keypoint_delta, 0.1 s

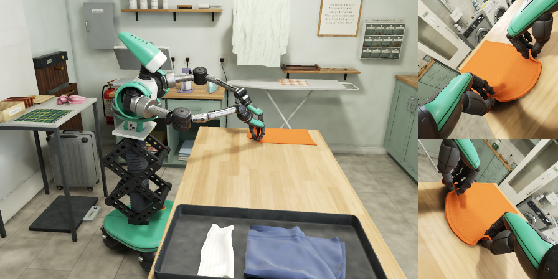R 270 713 1842, 10 100 2, 94 -10 33, 0, tips 14 37 125, 21 51 126, 2 49 126, -13 47 122, -28 49 109. L 284 700 2004, 4 100 -1, -91 4 42, 0, tips 19 -42 123, 27 -56 126, 5 -54 125, -13 -49 121, -28 -51 109. Base. Camera 879, 0 37 93, 100 0 0

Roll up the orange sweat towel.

R497499499500501500500501500t505536483i498481491m504489494r500500500l500500500 L497500500t500473486i493518492m500509496r500499500l500500500 B500500500
